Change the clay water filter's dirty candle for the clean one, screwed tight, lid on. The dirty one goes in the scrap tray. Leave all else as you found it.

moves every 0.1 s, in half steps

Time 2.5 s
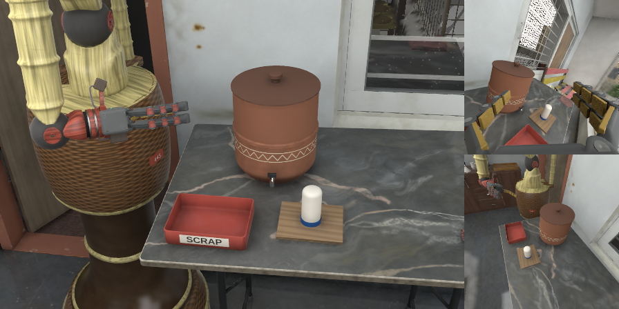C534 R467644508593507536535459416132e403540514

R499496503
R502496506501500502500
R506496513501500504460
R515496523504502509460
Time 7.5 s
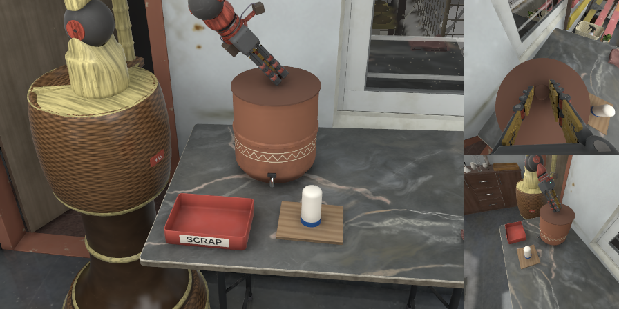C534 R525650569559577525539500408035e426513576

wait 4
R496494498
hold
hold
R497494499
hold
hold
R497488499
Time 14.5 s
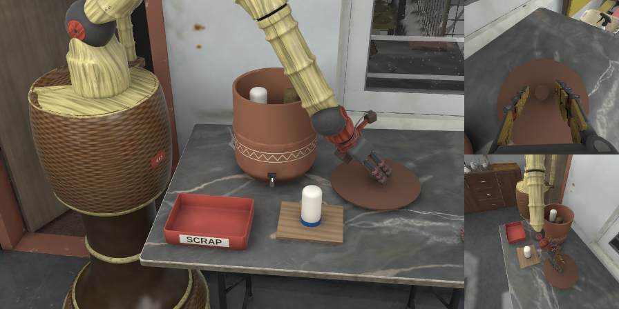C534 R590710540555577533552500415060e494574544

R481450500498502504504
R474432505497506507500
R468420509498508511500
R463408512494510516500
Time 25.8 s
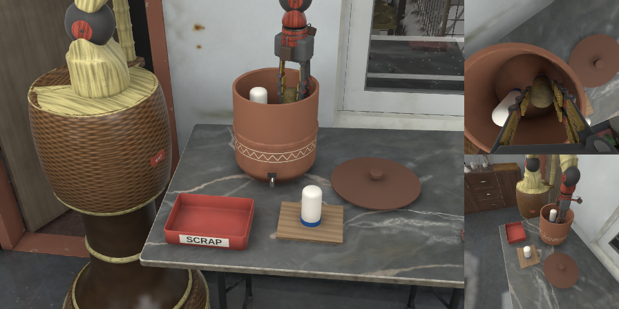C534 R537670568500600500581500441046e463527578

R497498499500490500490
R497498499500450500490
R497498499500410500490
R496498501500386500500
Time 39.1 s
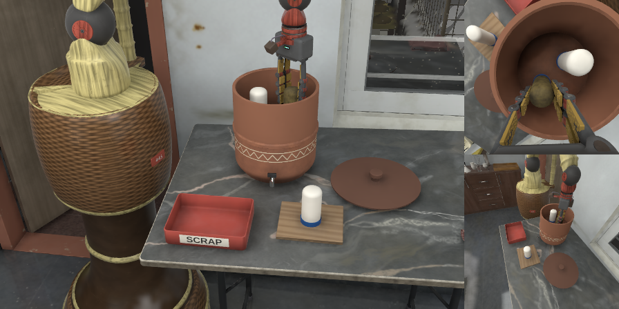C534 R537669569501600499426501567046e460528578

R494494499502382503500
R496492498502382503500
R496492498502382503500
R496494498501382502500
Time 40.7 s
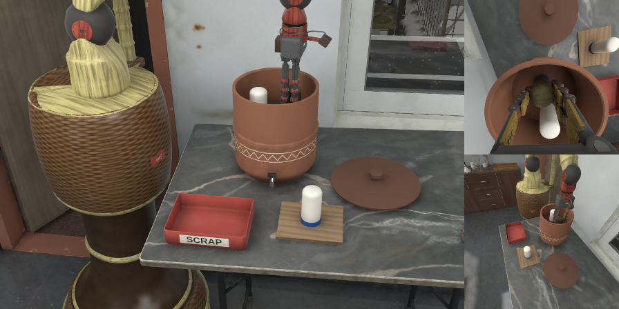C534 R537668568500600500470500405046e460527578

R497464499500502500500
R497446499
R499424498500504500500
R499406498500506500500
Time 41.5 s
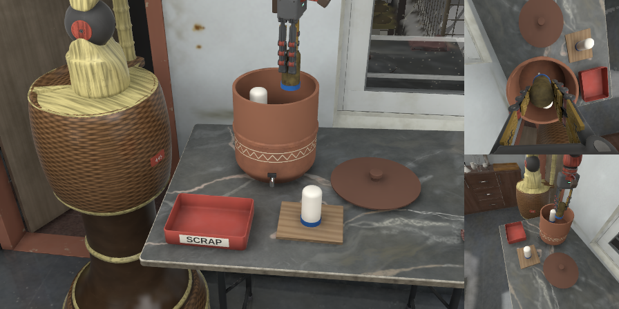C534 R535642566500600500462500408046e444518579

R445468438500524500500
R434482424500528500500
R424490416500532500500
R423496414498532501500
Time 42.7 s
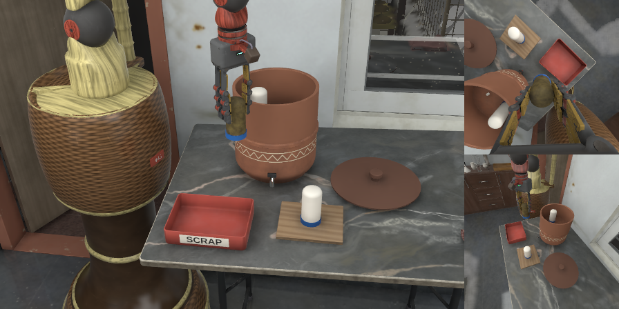C534 R497655522500600501415501448046e432517566

R450584445498526501500
R447586444498526501500e536530438
R447586444497526499500e536534434
R450586445497526499500
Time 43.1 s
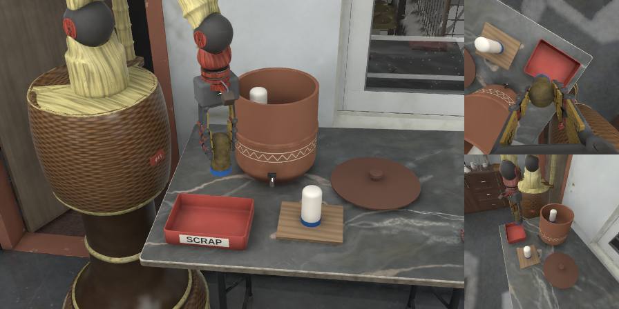C534 R487672510500600501407501465046e438522554

R454588451498524501500
R460588457498522501500
R469586467498516501500
R476584478497512499500
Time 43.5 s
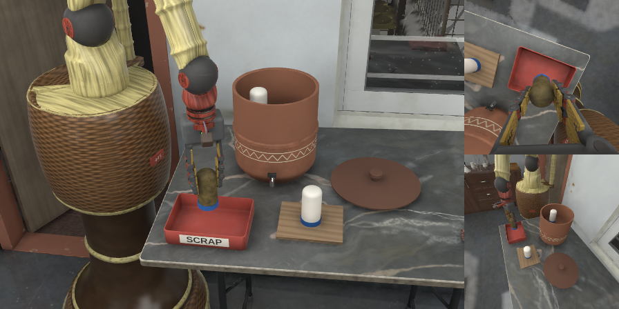C534 R479691501500600501402500479046e443532541

R487572487
R493560497
R498540501498500501500
R498524504
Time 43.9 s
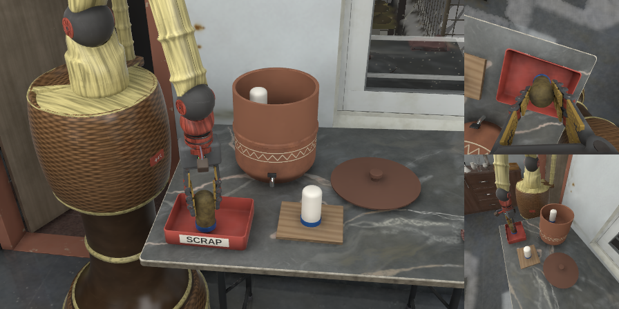C534 R477704499500600500402500482046e448540533

R499510503
R501504502
hold
hold
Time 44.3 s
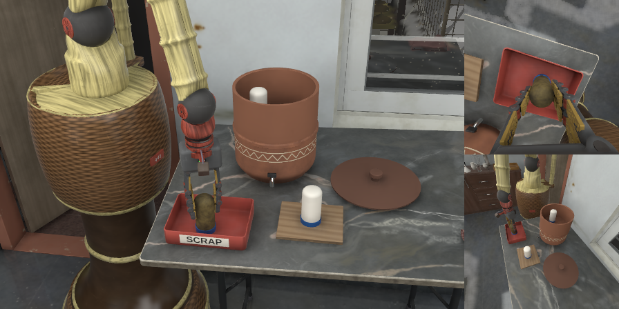C534 R477706499499600500402499482046e449542533

R498498501
R498498501500500500520
hold
hold
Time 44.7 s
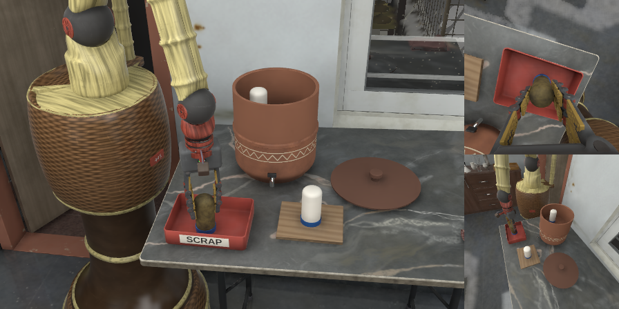C534 R477706499500600500402500482046e449542533

hold
hold
hold
hold
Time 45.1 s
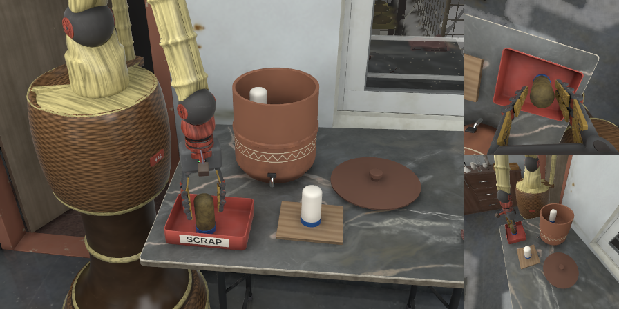C534 R477706499499600500402499482065e449542532

hold
R498496501
R498490501
R500480500
R503462501
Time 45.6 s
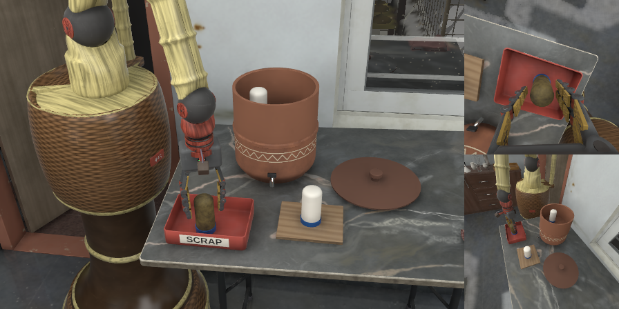C534 R477705499499600500402499482066e448541533

R507448503500498500504
R519440504500496500500
R535442503500494500500
R559452502500490500500
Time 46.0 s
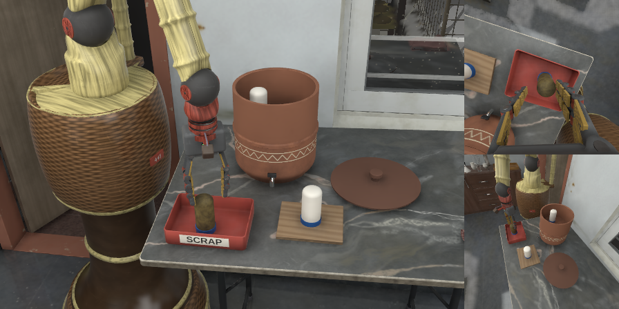C534 R481694500500600500402500480066e446534539

R578464502502486499500
R596478504502484499500
R608488504501482497500
R610494505499482498500
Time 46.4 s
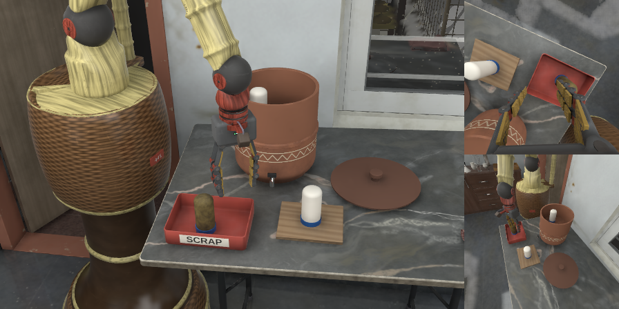C534 R500689500500600500405500469070e453536542

R609492506499484498500
R607492507502486499500
R606490505501486497500
R604492502501486497500
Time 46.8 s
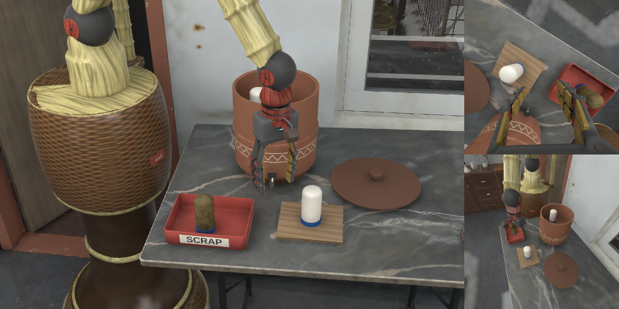C534 R523688501499600500409499459070e465542542

R599492502501488497500
R584494505501490497500
R567494504499492498500
R544494502499494498500
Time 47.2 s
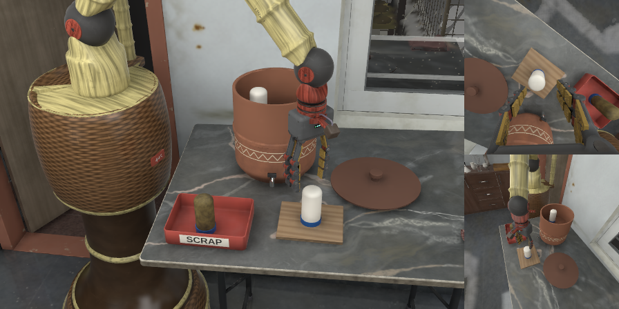C534 R540687502500600500412500453070e474548543

R526494500
R509496499501498497500
hold
hold
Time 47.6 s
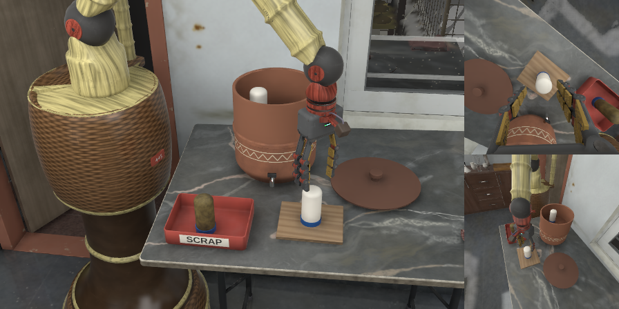C534 R545687502500600500413500451070e475549543

hold
R496502501
R493510500
R489524502
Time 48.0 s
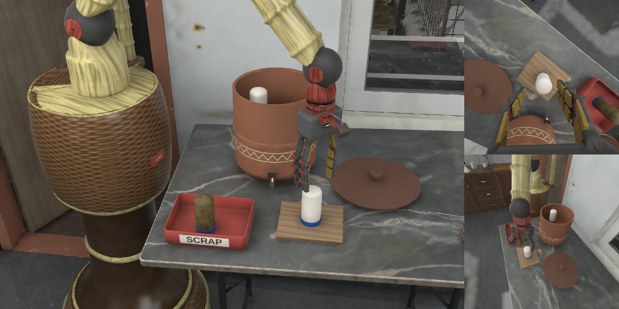C534 R545688502500600500413500451070e475550543

R489536502
R491544501
R494544499500500500500
R496544501
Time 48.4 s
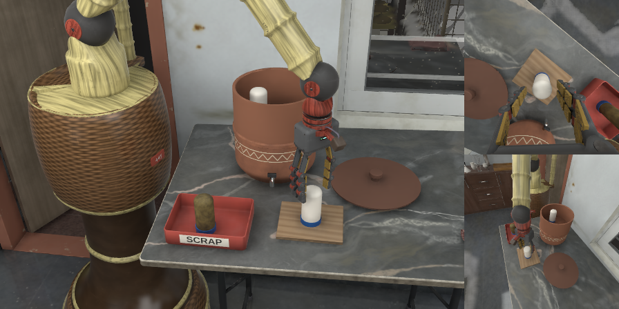C534 R543696502500600500413500451070e478554541

R497540499500500500460
R497528499500500500460
R497516499500500500460
R497504499499500498500
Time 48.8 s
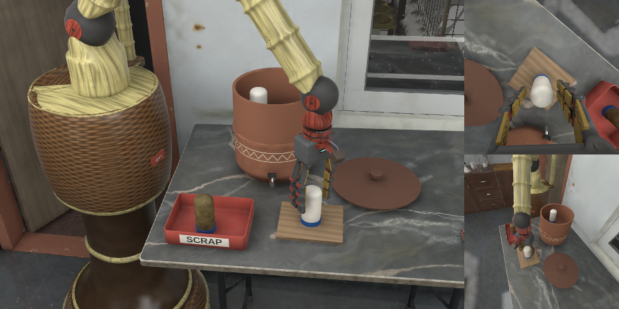C534 R543704502500600500413500451069e480559540

hold
R497496502500500500460
R498496501500500500460
R497496499500500500460
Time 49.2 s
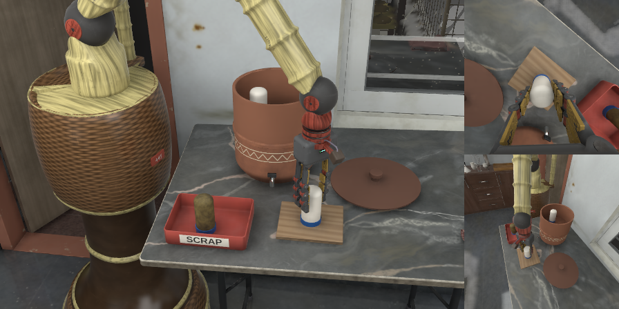C534 R543704502500600500413500451046e480559540

R499496498500500500490
R497496499500500500490
R497498499500500500490
hold
R497496499
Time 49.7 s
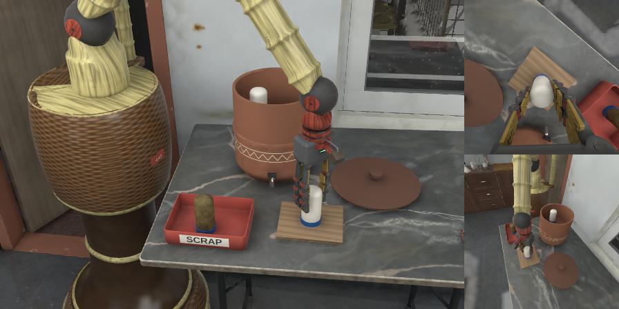C534 R543704502500600500413500451046e480559540

R497490499
R498478501
R501458509499498498500
R502440518499494498500
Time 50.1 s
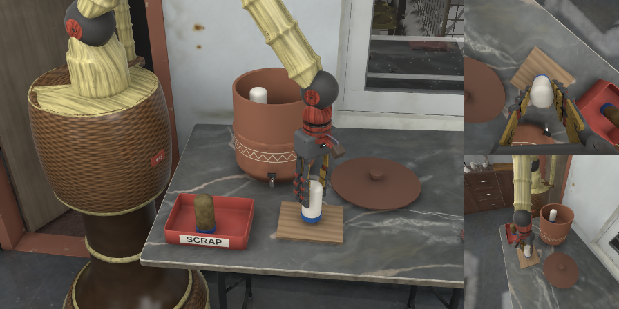C534 R544699503500600500414500450046e479556541

R505420530500490500500
R508408538501486502500
R512400545501482502500
R511400550502482499500
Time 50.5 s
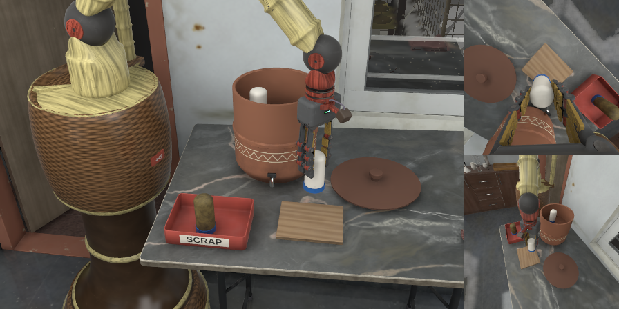C534 R545684510500600499418500442046e474546548

R513398553502480499500
R513396556500480500500
R513396556501480502500
R514396555503480501500
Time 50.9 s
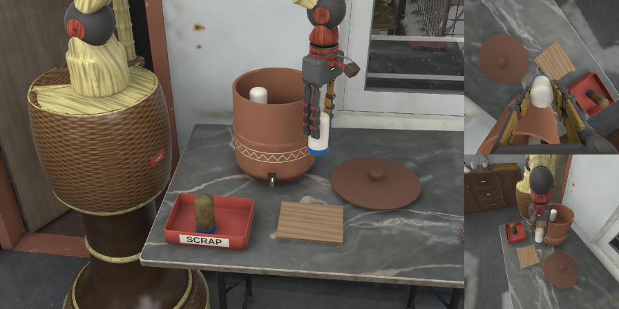C534 R549661523500600499428500430046e468535557

R514396555503478501500
R511400557500478500500
R501410564500478500500
R491426570502478499500
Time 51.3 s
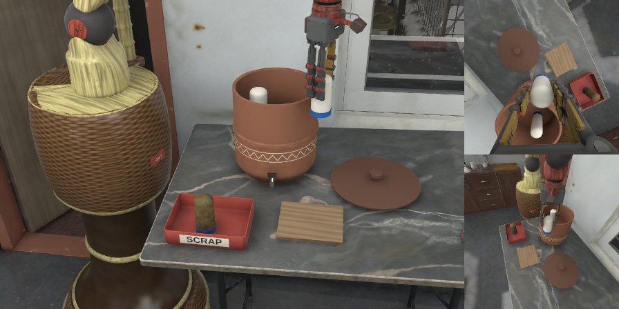C534 R551644534500600499438499421046e461527565

R479446581502476499500
R467464588501474502500
R457482595501474502500
R452494595503474501500
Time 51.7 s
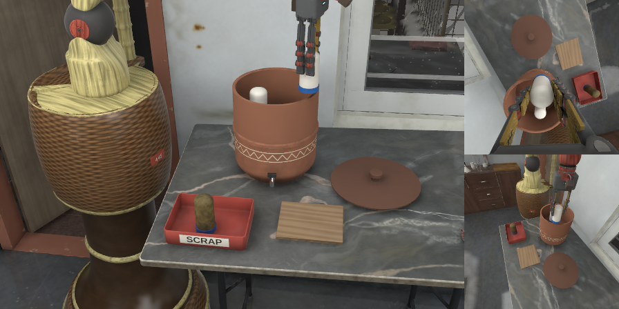C534 R545637552500600499453499412046e453521574

R454514583503478501500
R461530568501482502500
R473554546501488502500
R484568530502492499500
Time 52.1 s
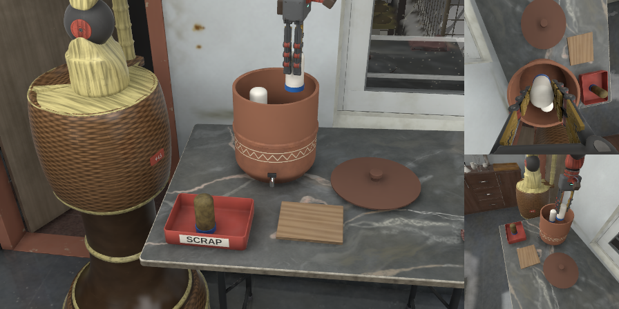C534 R538645567500600499466499406046e449520579

R489582512502496499500
R495582503
R496570501
R496552501
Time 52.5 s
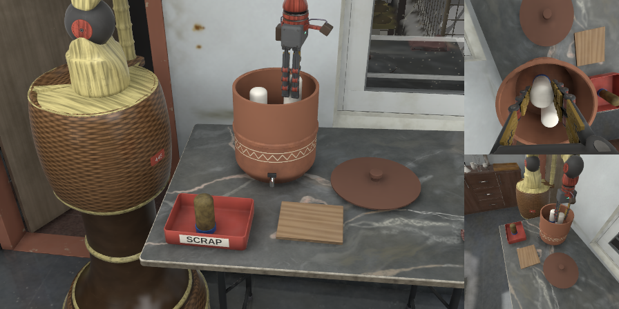C534 R537662568500600500467500406046e456525579

R496528501
R494514499
R496504498
hold
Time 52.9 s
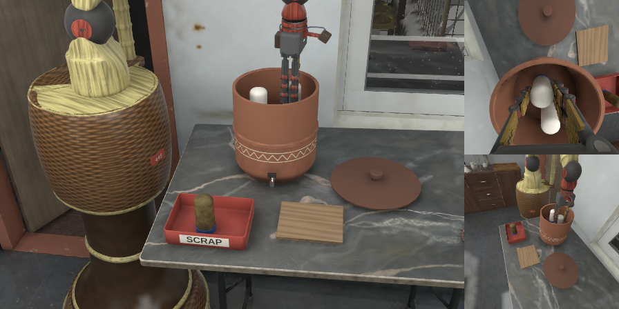C534 R537666568500600500467500406046e458526578

hold
hold
hold
R497498499500498500500
R497502499
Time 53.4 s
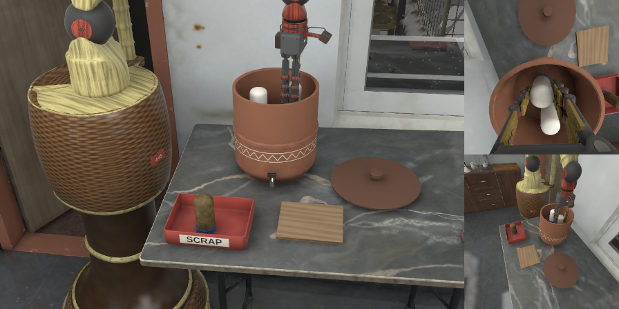C534 R537666568500600500468500405046e459527578

R497506499500498500500
R497506499500498500500
R497506499
R497506499
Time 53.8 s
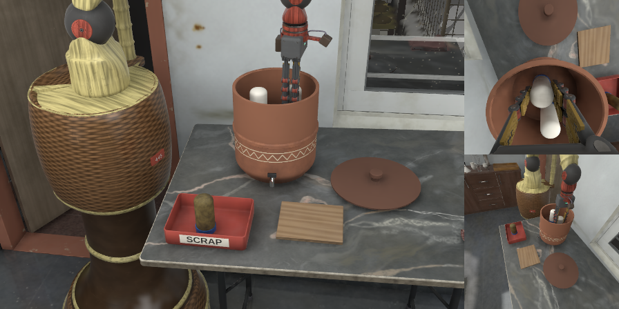C534 R537668568500600500469500405046e460528578

R497508499
R496508501
R497496499
hold
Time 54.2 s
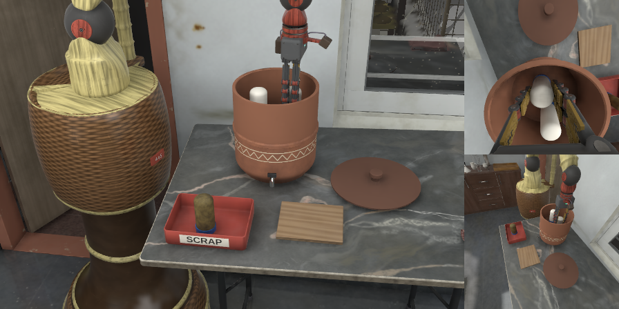C534 R537669568500600500469500405046e461528578

hold
hold
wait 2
R497496499500508500500
R497496499500546500500
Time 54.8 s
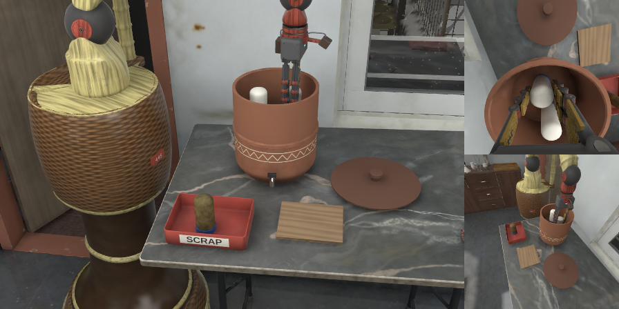C534 R537669568500600500467500406046e461528578

R496498498500588500500
R496498498500612500500
R496498498500618500500
R496498498500618500500
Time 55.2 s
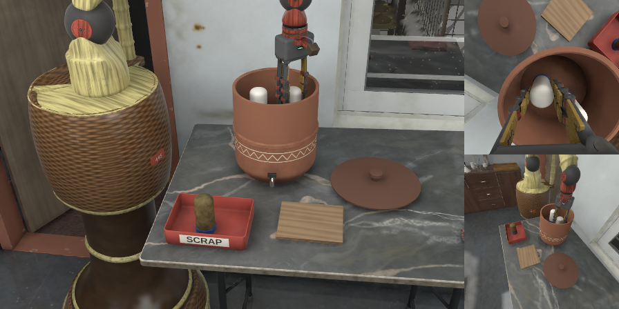C534 R537669568500600500409500459046e461528578

R494498499498618501500
R494498499498618501500
R494498499498618501500
R494498499498618501500
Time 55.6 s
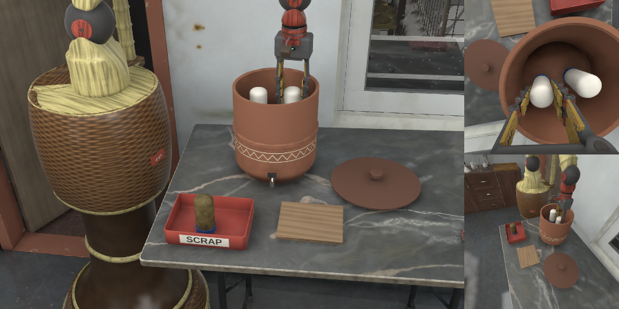C534 R537669568501600500408501540046e460528578

R494498499498618501500
R494496499500618500500
R494496499500618500500
R496496501500618500500
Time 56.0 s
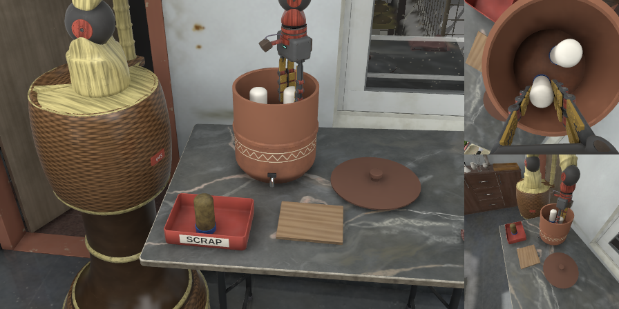C534 R537669568501600500468500595046e460528578

R496496501501618502500
R496496501501618502500
R496496501501618502500
R496496501500620500500
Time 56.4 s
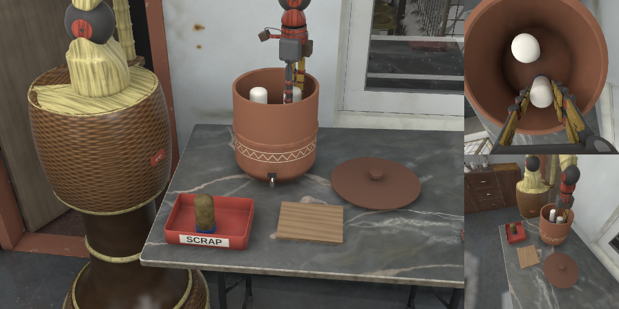C534 R537669568501600500548500588046e460528578

R496496501500620500500
R496496501500618500500
R496496501501618502500
R496496501501618502500
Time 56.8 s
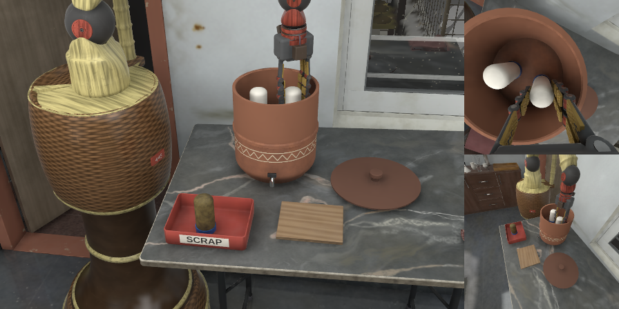C534 R537669568501600500597499522046e460528578

R497496502501618502500
R497496502499618503500
R498496501499618503500
R497494499499618503500
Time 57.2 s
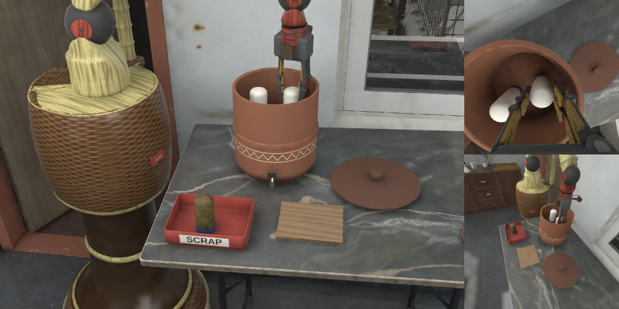C534 R537669569501600500582499443046e460528578

R497494499501618502500
R497492499501618502500
R497492499501612502500
R497492499501572502500
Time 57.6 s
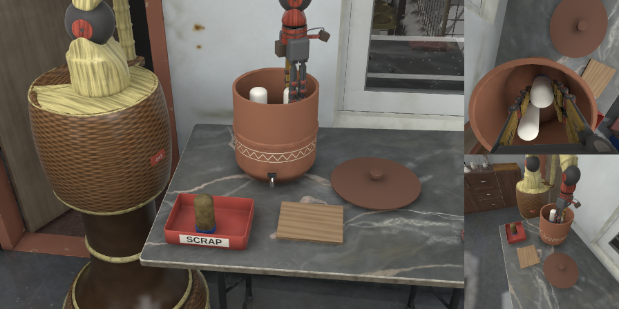C534 R537669568501600500517500401046e460528578

R497492499500530500500
hold
hold
R497494499500500500511
R497496499
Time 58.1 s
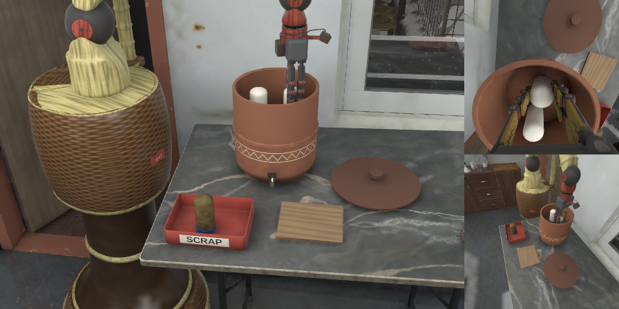C534 R537669568500600500512500401046e460528578

hold
hold
hold
hold
